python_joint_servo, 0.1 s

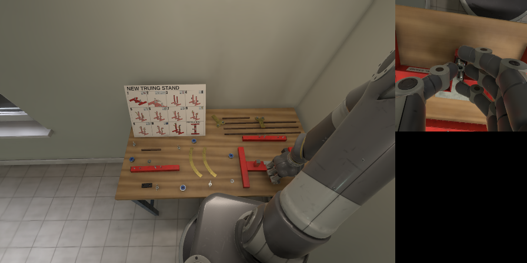R joints 24 25 -1 142 -2 15 -138, 357 -139 72, 0 0 -100, -31 95 0, 9, tips 0 -17 176, 30 4 175, 0 15 178, -30 2 172. Torso joints 853. Base. Camera 9 172 859, 54 12 -83, 22 -98 0
arm.servo_j([0.413, 0.436, -0.023, 2.476, -0.041, 0.264, -2.413])
arm.gripper.move(0.009)
arm.move_thumb(0.000, -0.017, 0.176)
arm.move_index(0.030, 0.004, 0.175)
arm.move_middle(0.000, 0.015, 0.178)
arm.move_ring(-0.030, 0.002, 0.172)
torso.move(0.853)
base.move(0.000, 0.000, 0.000)

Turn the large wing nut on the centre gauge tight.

arm.servo_j([0.400, 0.449, -0.035, 2.476, 0.002, 0.244, -2.352])
arm.gripper.move(0.008)
arm.move_index(0.030, 0.002, 0.172)
arm.move_middle(0.000, 0.014, 0.179)
base.move(0.000, 0.000, 0.001)
